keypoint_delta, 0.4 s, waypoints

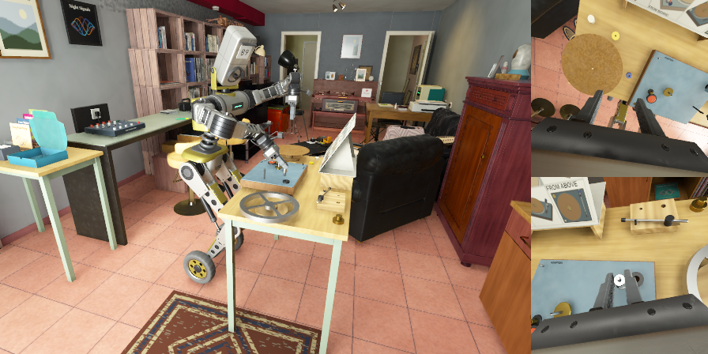R 106 459 1297, 67 74 -5, -7 0 -100, 18. L 163 289 1665, 0 100 0, -19 0 -98, 57. Base. Camera 581, 1 37 93, 100 -2 0

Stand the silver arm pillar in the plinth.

R504504474500500490500500510 L500499499500501502500499502 B500500500
